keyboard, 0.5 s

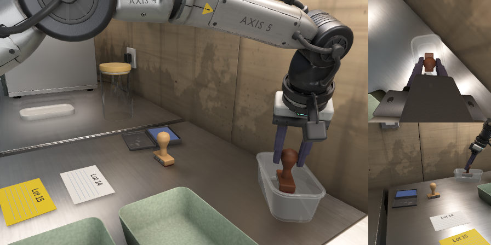R 199 231 468, 11 91 41, 96 0 -27, 30. Camera 316, 1 34 94, 100 -3 0

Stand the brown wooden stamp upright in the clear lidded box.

> f23 x30
